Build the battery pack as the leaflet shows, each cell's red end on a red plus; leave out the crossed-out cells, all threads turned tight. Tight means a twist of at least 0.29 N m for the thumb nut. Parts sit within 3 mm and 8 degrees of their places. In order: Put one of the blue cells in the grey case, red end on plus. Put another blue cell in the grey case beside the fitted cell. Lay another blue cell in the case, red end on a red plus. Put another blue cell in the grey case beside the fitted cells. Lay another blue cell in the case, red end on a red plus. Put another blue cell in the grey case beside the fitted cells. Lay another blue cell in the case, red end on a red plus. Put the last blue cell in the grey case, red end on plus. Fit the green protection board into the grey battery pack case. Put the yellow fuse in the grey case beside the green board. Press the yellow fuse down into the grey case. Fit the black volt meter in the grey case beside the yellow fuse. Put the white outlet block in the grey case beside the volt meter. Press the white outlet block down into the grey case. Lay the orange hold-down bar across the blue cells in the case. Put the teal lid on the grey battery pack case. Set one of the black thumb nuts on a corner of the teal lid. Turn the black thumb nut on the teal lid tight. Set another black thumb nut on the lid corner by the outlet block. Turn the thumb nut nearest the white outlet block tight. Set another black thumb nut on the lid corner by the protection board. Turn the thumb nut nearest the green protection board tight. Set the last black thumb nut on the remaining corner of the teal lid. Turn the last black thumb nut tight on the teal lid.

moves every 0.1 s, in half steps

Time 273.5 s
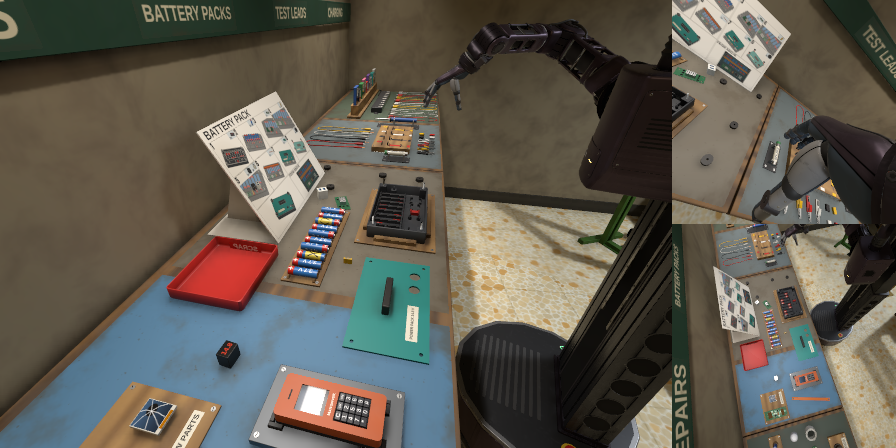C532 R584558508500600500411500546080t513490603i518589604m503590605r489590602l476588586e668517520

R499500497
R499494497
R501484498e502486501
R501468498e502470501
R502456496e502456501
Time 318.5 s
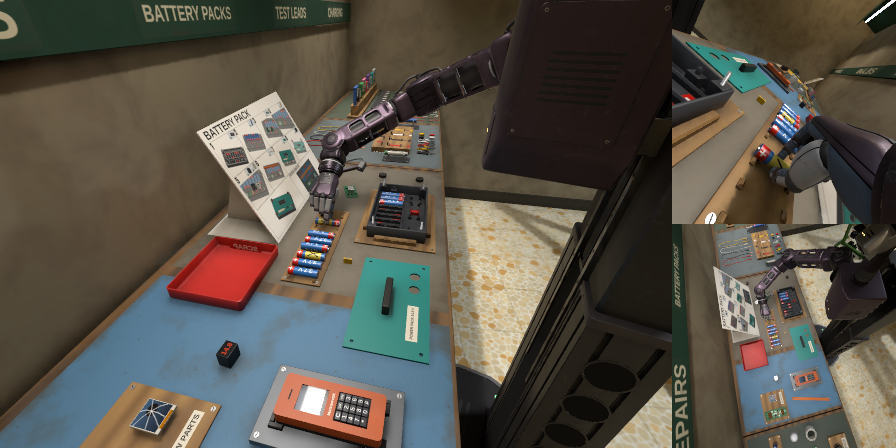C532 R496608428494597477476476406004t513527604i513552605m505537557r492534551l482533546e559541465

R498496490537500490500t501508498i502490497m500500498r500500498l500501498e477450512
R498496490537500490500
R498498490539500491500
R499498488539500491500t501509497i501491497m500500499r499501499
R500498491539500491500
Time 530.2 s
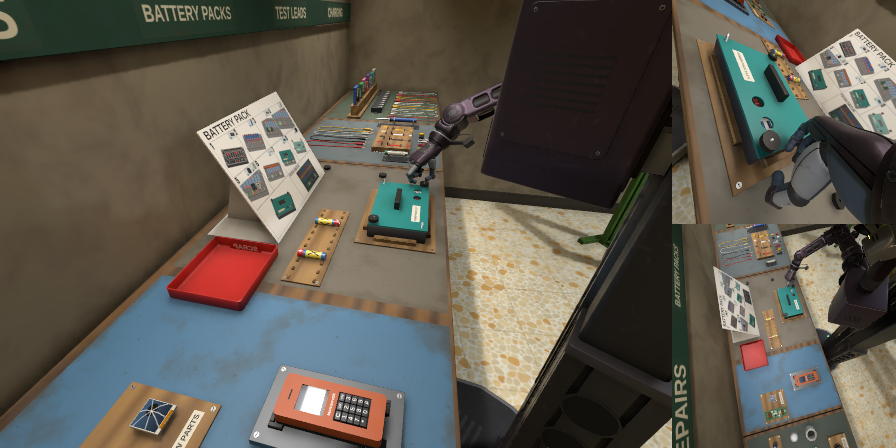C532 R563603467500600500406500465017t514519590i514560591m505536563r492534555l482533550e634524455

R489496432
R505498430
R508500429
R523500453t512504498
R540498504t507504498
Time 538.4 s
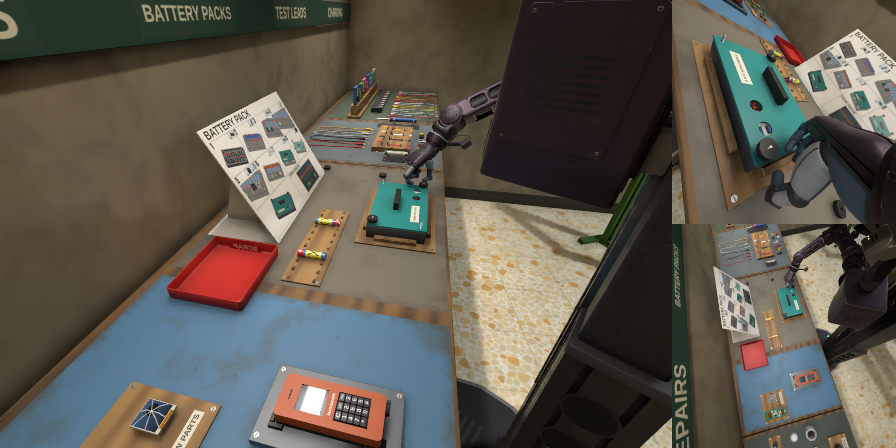C532 R561603466500600500406500466017t514519590i514561592m505536563r492534555l482533550e633523456

R502498442
R507498431
R506500426
R521502452
R529500493t516506497
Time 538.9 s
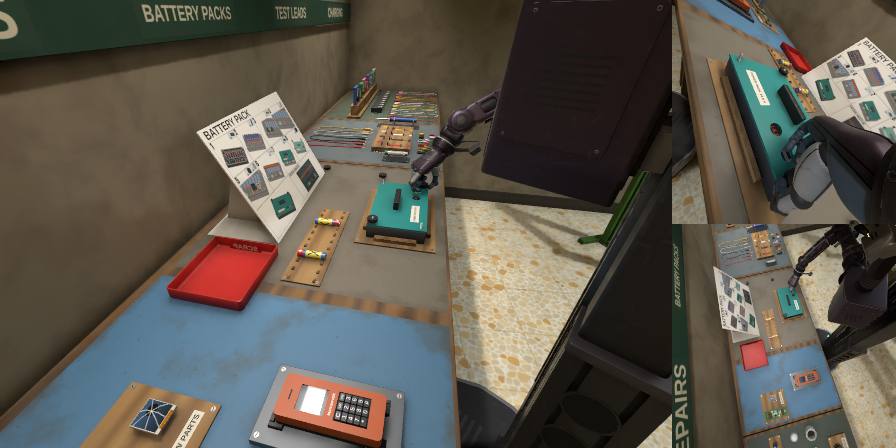C532 R564603454500600500406500465019t511517591i514561592m505536563r492534555l482533550e637521454

R512498556t505502499
R482500586t501500500
R466502562t498499501
R471500511e475502513
R488498464e497494503
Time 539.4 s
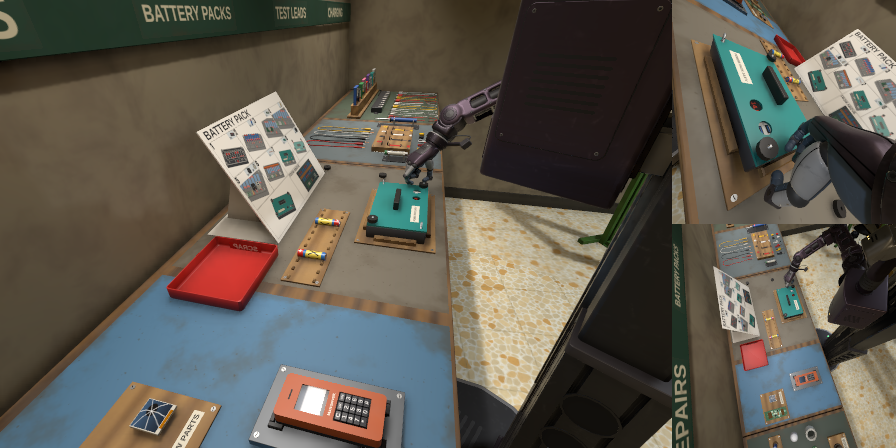C532 R561603466500600499406500466017t514518591i514561592m505536563r492534555l482533550e633523456

R501496444
R509498456
R502500475t504501499
Rt509502499
Rt510502499
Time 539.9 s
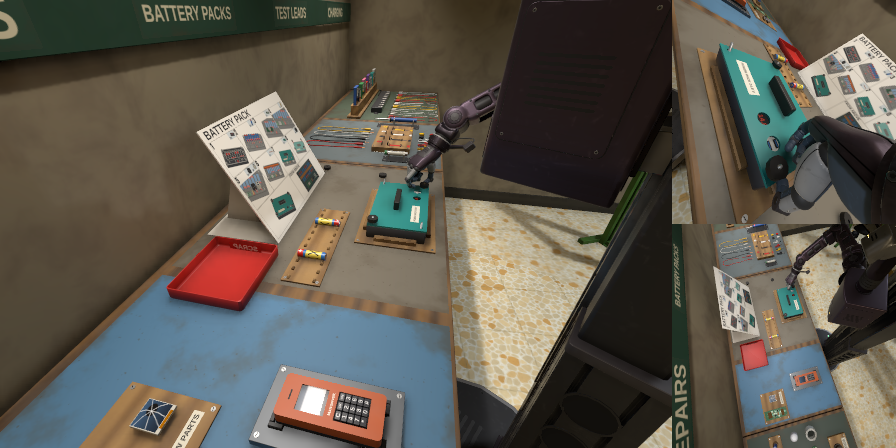C532 R561603461500600500406500465019t506516591i514561592m505536563r492534555l482533550e635522455

R500498480t512503498
R499500458t513504498
R501500439t514505498
R512500457t518507497
R519498491t521510496
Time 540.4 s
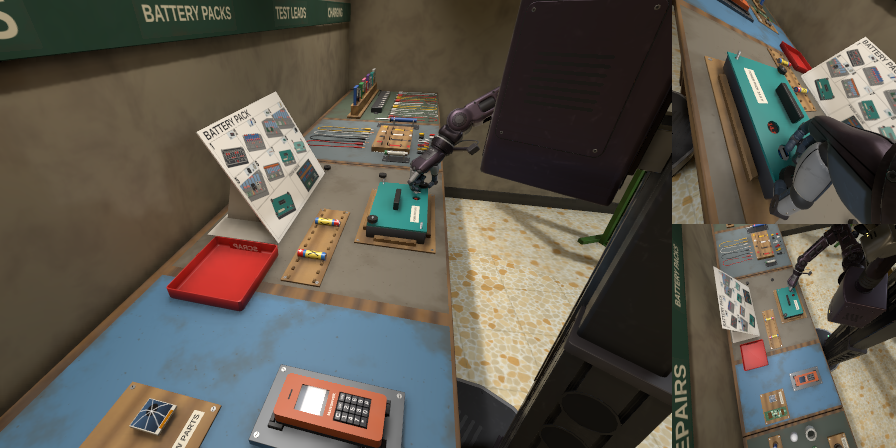C532 R563603455500600499406499465019t515517591i514561592m505536563r492534555l482533550e636521454

R514496532t504504498
R504500539t495499501
R499502526t493497502
hold
hold
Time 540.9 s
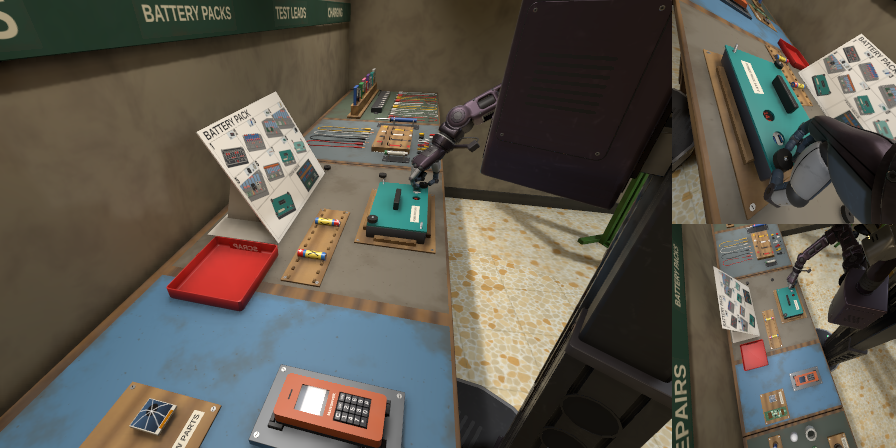C532 R564603461500600500406500466017t515519590i514561592m505536563r492534555l482533550e636521454

hold
Rt499500500
R498500499t500505500i500495500
hold
R496500498500498500500i500495500
